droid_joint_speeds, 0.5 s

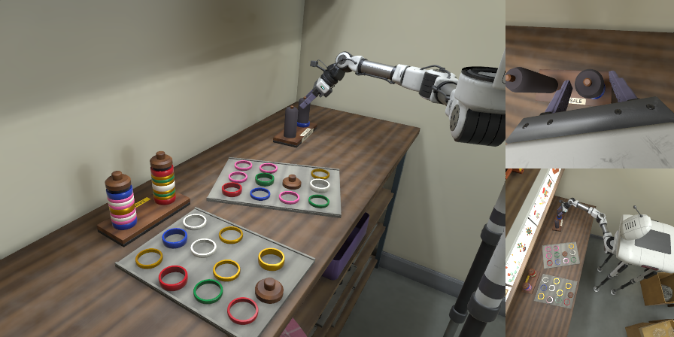R joints 72 87 -87 59 -70 59 -40, 859 -398 120, 60 22 -77, 34 -94 0, 69. Torso joints 644. Base. Camera 241 943 588, 48 -74 -47, -83 -55 3

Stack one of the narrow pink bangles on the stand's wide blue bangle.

[0.16, 0.21, 0.02, 0.59, -0.04, -0.04, 0.46, 0.37, 0.000, 0.000, 0.000, 0.000]
